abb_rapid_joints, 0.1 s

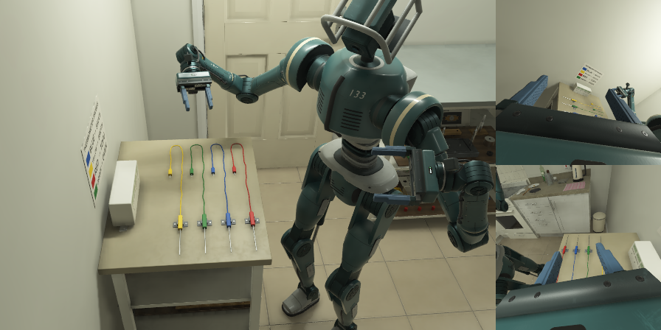R joints 11 47 28 106 -70 98 -52, 401 -337 307, 33 84 -42, 94 -33 8, 65. L joints 3 47 54 128 -68 76 3, 354 337 461, 72 -69 -7, -64 -69 34, 110. Torso joints 488. Base. Camera 1094 806 1144, -48 -61 -63, -80 60 3
T_ROB_R: MoveAbsJ [10.6,47.0,28.5,105.7,-69.9,97.9,-52.1], vmax, fine, tool0;
T_ROB_R: g_MoveTo 64.8;
T_ROB_L: MoveAbsJ [2.9,47.3,54.0,127.8,-68.1,75.6,3.0], vmax, fine, tool0;
T_ROB_L: g_MoveTo 110.0;
Set_torso [488.2];
Set_base [0.0,0.0,0.0];

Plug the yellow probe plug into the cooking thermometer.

T_ROB_R: MoveAbsJ [7.3,51.7,25.4,100.3,-73.8,96.4,-58.0], vmax, fine, tool0;
T_ROB_R: g_MoveTo 56.2;
